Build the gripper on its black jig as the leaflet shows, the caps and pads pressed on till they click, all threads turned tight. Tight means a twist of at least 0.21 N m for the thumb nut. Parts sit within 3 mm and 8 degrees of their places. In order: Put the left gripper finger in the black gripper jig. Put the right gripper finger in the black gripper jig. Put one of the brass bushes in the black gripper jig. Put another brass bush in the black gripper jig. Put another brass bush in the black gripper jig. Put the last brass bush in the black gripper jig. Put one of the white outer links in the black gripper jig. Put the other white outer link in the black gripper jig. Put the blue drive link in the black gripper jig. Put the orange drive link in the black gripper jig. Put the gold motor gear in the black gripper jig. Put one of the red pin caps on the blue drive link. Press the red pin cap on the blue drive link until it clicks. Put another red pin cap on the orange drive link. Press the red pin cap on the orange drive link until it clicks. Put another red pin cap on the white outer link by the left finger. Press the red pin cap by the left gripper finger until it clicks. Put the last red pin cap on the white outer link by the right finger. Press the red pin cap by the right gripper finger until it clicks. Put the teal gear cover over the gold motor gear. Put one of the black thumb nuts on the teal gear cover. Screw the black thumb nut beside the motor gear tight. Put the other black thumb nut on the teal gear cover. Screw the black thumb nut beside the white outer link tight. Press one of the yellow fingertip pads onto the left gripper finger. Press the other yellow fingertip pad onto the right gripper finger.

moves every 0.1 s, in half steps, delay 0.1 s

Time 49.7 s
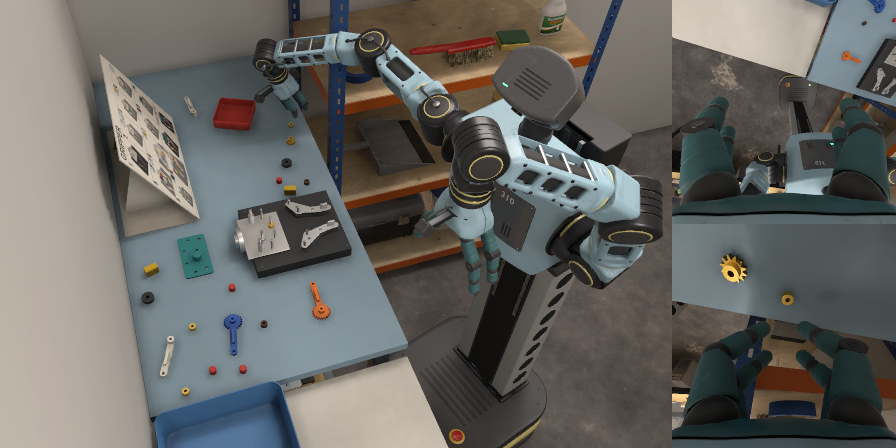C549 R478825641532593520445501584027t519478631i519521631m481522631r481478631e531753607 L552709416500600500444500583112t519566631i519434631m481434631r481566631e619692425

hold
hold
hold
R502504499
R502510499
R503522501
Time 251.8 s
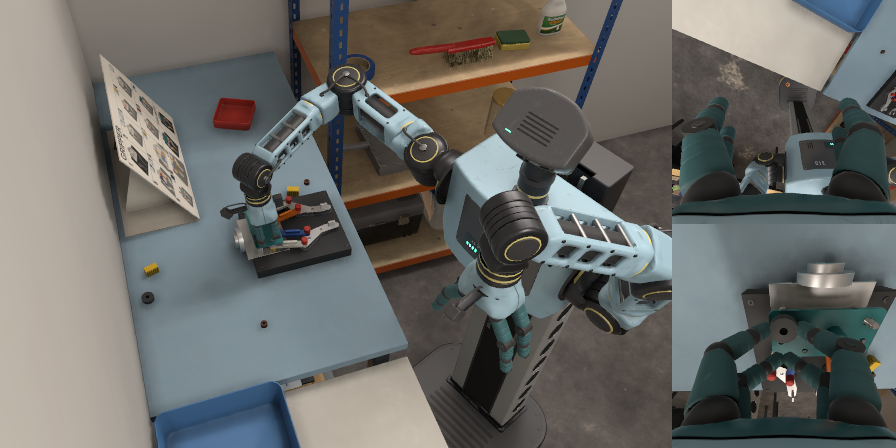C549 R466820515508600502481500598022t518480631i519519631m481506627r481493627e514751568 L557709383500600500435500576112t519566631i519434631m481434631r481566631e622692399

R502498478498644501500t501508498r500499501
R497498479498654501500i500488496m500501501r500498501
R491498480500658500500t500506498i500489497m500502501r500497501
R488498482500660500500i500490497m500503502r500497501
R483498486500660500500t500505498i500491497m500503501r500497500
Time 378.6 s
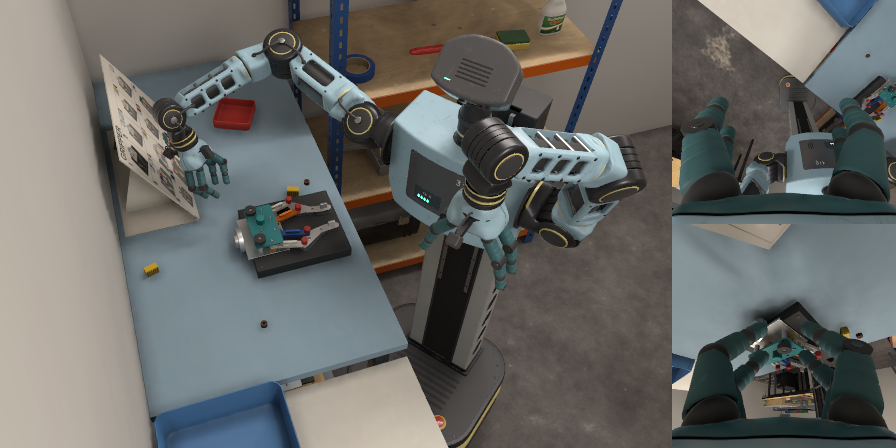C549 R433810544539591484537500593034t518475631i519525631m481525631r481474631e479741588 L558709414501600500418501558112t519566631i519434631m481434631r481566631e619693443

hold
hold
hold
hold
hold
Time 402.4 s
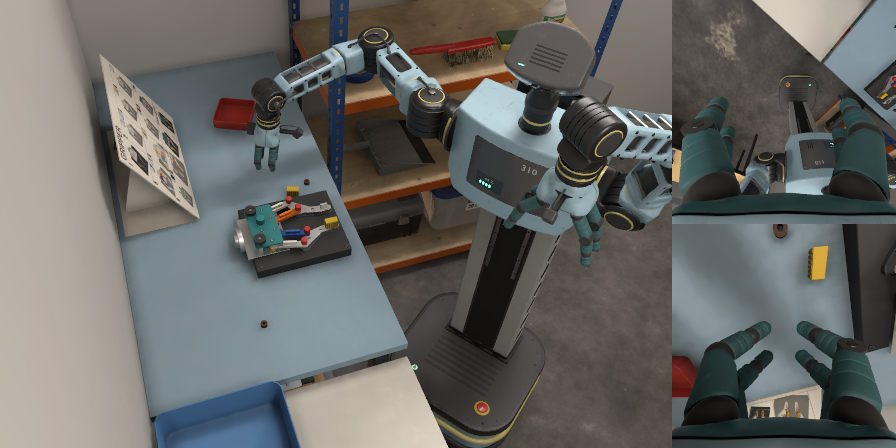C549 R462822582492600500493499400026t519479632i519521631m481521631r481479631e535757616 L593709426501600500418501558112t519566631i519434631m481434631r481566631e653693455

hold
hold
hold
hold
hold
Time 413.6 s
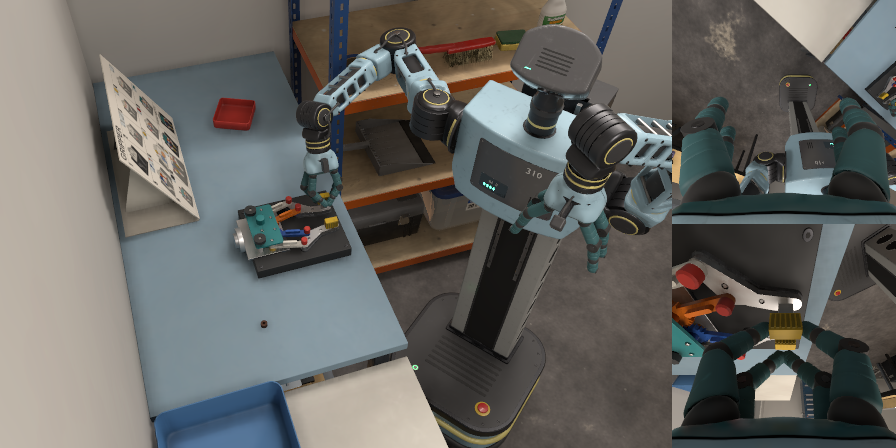C549 R501819544513591462595500533025t519481630i519522631m481504630r481495630e547759619 L594709425500600500418500558112t519566631i519434631m481434631r481566631e653693455

R504506500
R504508500
R503512501
R503512501
R503514501
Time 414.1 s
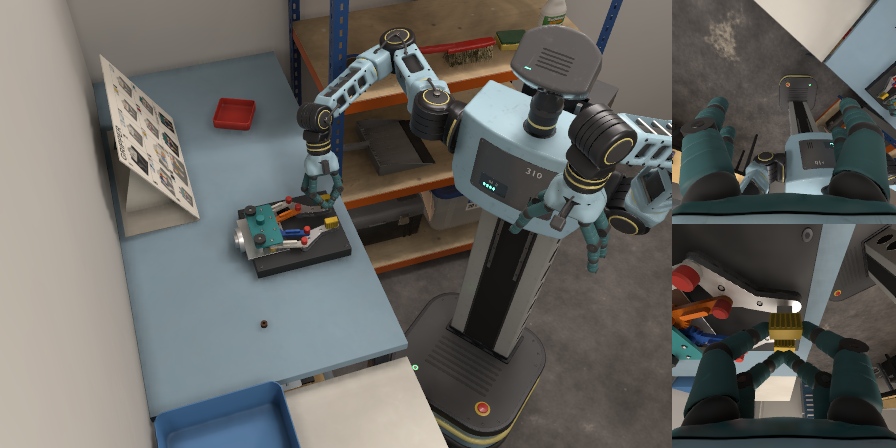C549 R501820544513591462595500533025t519481630i519522631m481504630r481495630e547759619 L594709425500600500418500558112t519566631i519434631m481434631r481566631e653693455

R503514501
R503514501
R503512501
R503512501500500500500
R503512501
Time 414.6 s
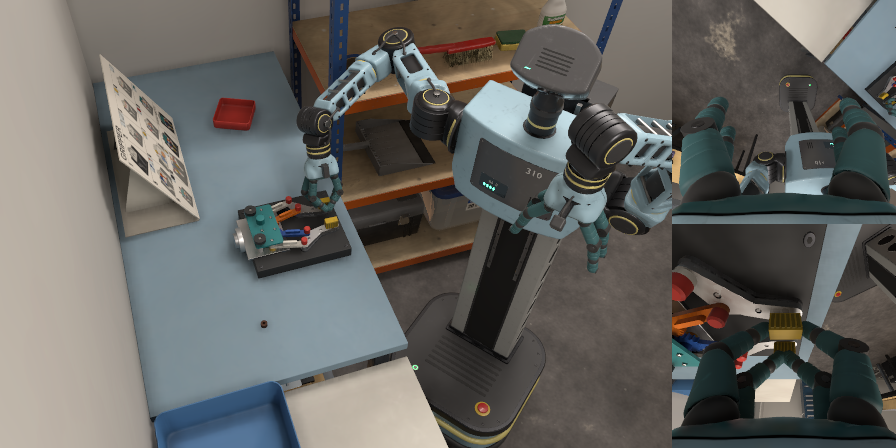C549 R501823544513591462595500533025t519481630i519522631m481504630r481495630e546759619 L594709425500600500418500558112t519566631i519434631m481434631r481566631e653693455

R503514501
R503514501e500508500
R503514501
hold
R501498502
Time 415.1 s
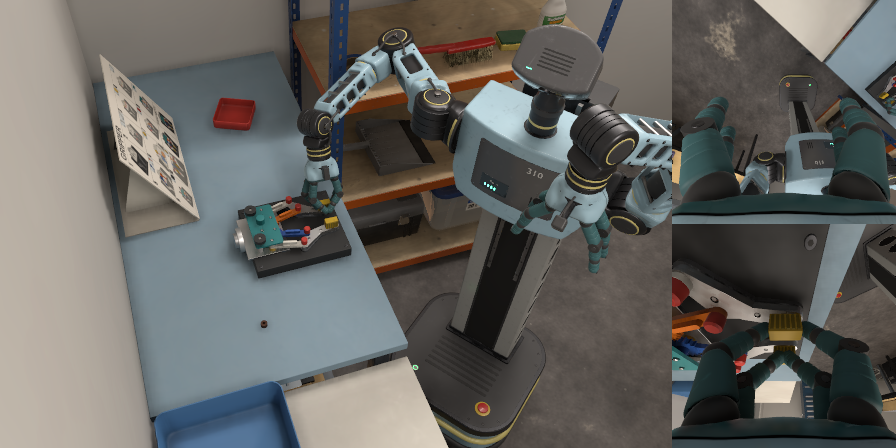C549 R501825544513592462595501533025t518481630i519522631m481504630r481495630e546760619 L595709424500600500418500558112t519566631i519434631m481434631r481566631e653693455

hold
hold
hold
hold
hold
R503500501t500514495i500475490m500480488r500520488
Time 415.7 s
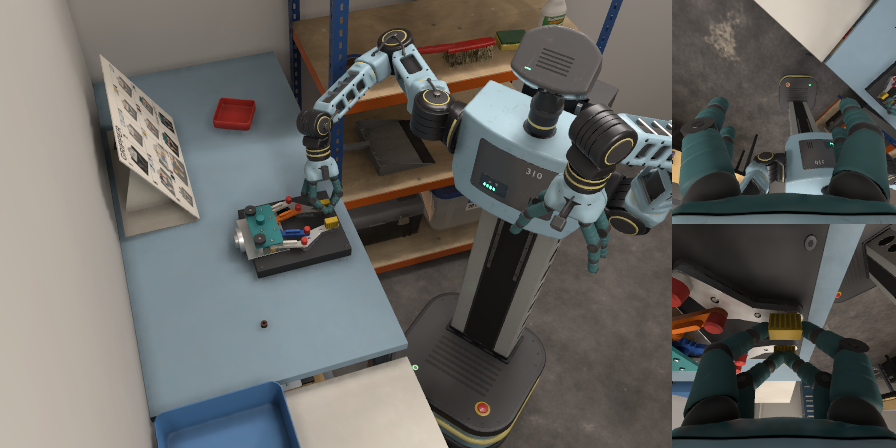C549 R501825544513591462595500533026t518480630i519522631m481505630r481494630e546760619 L595709424500600500418500558112t519566631i519434631m481434631r481566631e653693455

Rt500503499i500494499m500495498r500505498
Rt500499500i500502500m500502500r500498500
Rt500497500i500504500m500503500r500497500
Rt500494500i500506500m500508500r500492500
Rt500490500i500509500m500518500r500483500
Rt500494501i500504500m500517501r500484501
Rt500500501i500499500r500488500
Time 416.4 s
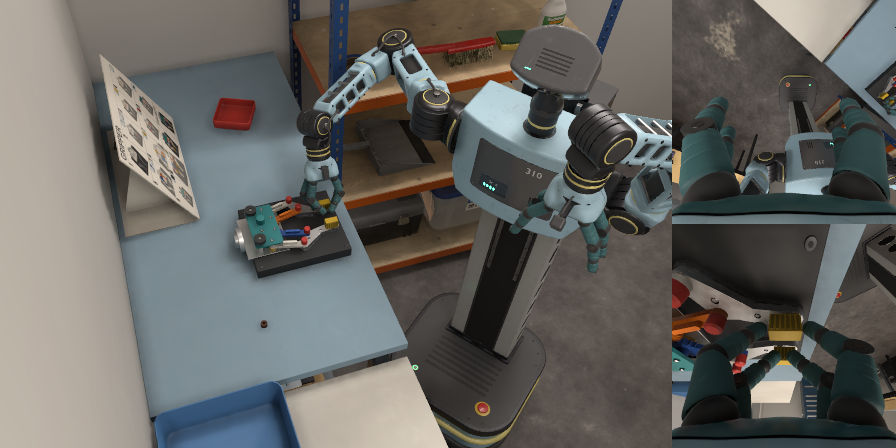C549 R501825544513591462595500533043t518471630i519530631m481517631r481482631e546760619 L594709425500600500418500558112t519566631i519434631m481434631r481566631e653693455

Rt500503500i500496500m500506500r500494500
Rt500503500
hold
hold
R502492499
R502484499t500498500i500501500m500502500r500498500
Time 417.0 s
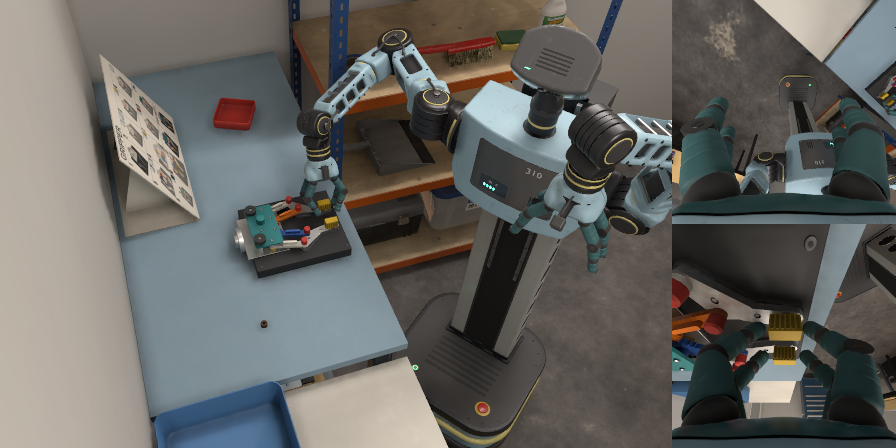C549 R501825544513591462595500533037t518474631i519527631m481526631r481474631e546760619 L594709425500600500418500558112t519566631i519434631m481434631r481566631e653693455

R502468499503500501500
R501450497509500504500t500494500i500505500m500506500r500494500
R499424494525500509500t500489500i500511500m500511500r500489500
R498404488544500514500t500495500i500506500m500506500r500494500
R496400484553500517500t500490500i500511500m500511500r500489500e414470472
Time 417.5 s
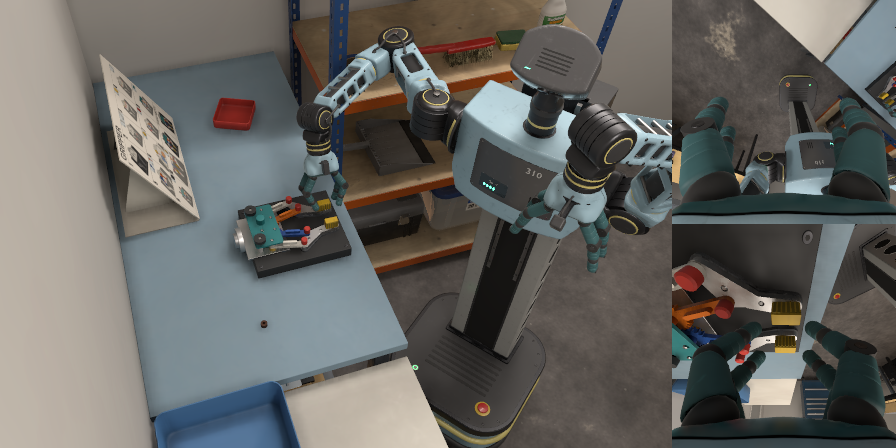C549 R501816544511594469595500533052t518465631i519534631m481534631r481466631e543756618 L594709425500600500418500558112t519566631i519434631m481434631r481566631e653693455

R496408484551500517500
R495430487540500514500i500507500m500507500r500493500
R498450492529500511500
R500472496
R502484499
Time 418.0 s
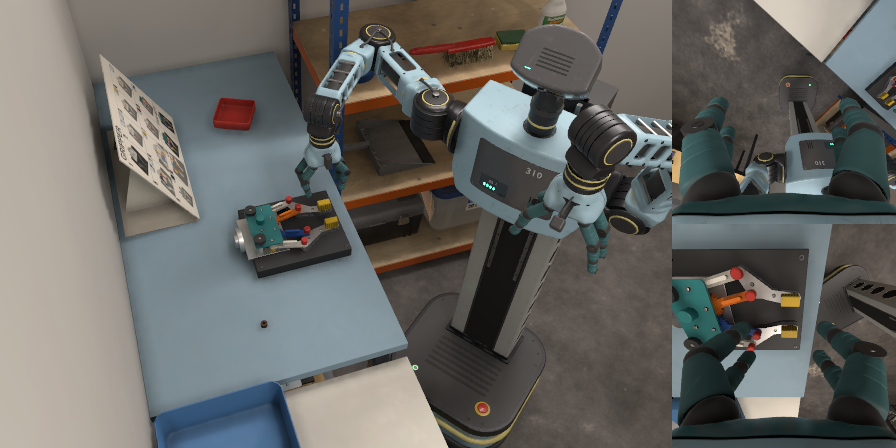C549 R499801542501600497595500533069t518457631i519542631m481542631r481458631e529753613 L594709424500600500418500558112t519566631i519434631m481434631r481566631e653692455

hold
hold
hold
hold
hold
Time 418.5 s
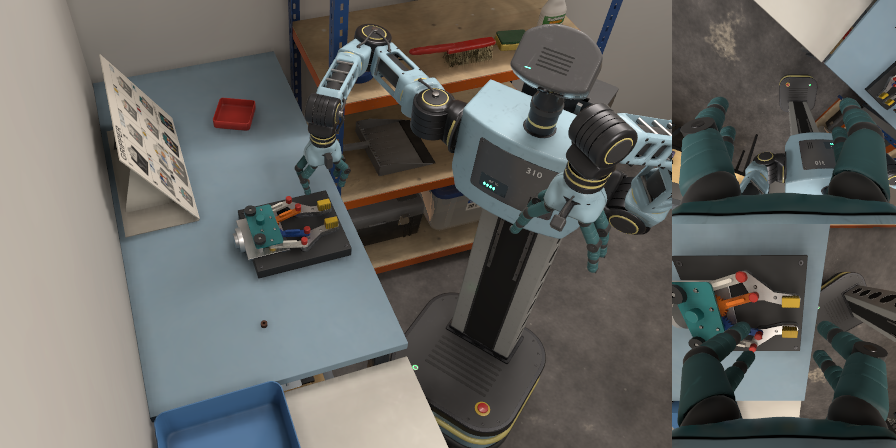C549 R499800542500600499595500533069t518457631i519543631m481543631r481457631e528753612 L594709425500600500418500558112t519566631i519434631m481434631r481566631e653692455

hold
hold
hold
hold
hold
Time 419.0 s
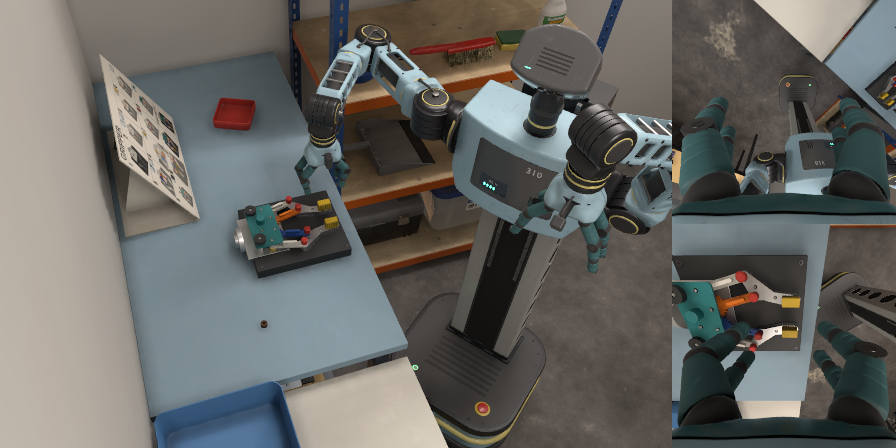C549 R499800542500600499595500533069t518457631i519543631m481543631r481457631e528753612 L594709425500600500418500558112t519566631i519434631m481434631r481566631e653692455

done
